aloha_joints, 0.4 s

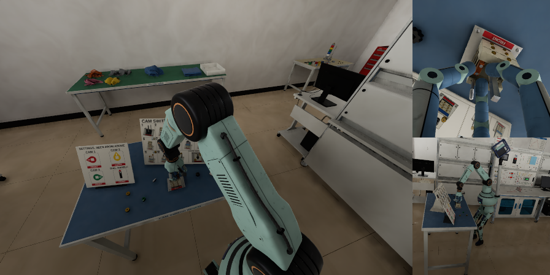R joints -7 35 104 -2 34 -59, 481 63 77, 1 0 -100, 38 92 0, 15, tips 0 -17 147, 12 8 145, -13 8 145. Torso joints 290. Base. Camera 40 164 748, 61 -41 -68, -56 -83 0
[-0.128, 0.607, 1.812, -0.035, 0.595, -1.022, 0.11, 0.000, -0.017, 0.147, 0.012, 0.008, 0.145, -0.013, 0.008, 0.145, 0.290, 0.000, 0.000, 0.000]

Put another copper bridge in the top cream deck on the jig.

[-0.128, 0.593, 1.814, -0.034, 0.609, -1.022, 0.18, 0.000, -0.019, 0.147, 0.018, 0.010, 0.146, -0.021, 0.012, 0.147, 0.290, 0.000, 0.000, 0.000]
